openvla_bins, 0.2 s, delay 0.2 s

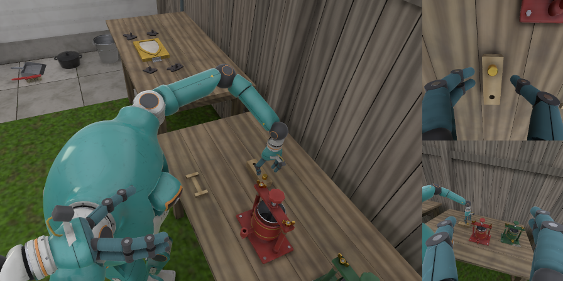R -123 135 511, 84 -27 47, 55 44 -71, 126, tips 0 -75 146, 12 74 147, -12 74 147. L 247 131 1256, -5 72 70, -92 23 -31, 62, tips 0 40 146, 12 -39 146, -12 -39 147. Base. Camera 1794, 5 -72 -70

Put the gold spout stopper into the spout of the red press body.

128 128 128 128 128 128 255 128 128 128 128 128 128 128 128 128 127 132 133 128 128 128 95 128 120 128 128 136 128 128 136 128 128 128 128
